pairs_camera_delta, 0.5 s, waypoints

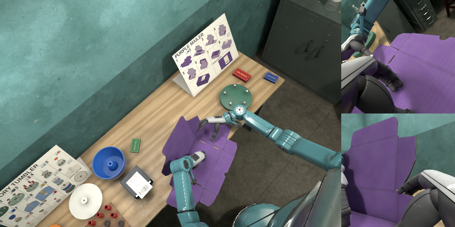R 182 116 1288, -48 85 23, -88 -46 -12, 78, tips 15 3 125, 19 98 125, 3 93 125. L 146 260 1259, 11 45 89, -69 68 -25, 46, tips 15 -16 124, 21 -76 125, 4 -78 125. Base. Camera 2067, -11 -45 -89

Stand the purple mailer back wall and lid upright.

R: position x=+0 y=+23 z=+11 rotation rx=+4.1 ry=-2.3 rz=-3.3 grip=-10 thumb thumb_x=+0 thumb_y=-1 thumb_z=+0 index index_x=+3 index_y=-17 index_z=+1 middle middle_x=+2 middle_y=-4 middle_z=-1 | L: position x=+2 y=+5 z=+10 rotation rx=-0.2 ry=-0.3 rz=+0.0 grip=-2 thumb thumb_x=-3 thumb_y=-7 thumb_z=-1 index index_x=+1 index_y=-2 index_z=+1 middle middle_x=-1 middle_y=-8 middle_z=+2 | base forward=+0 left=+0 turn_left=+0.0
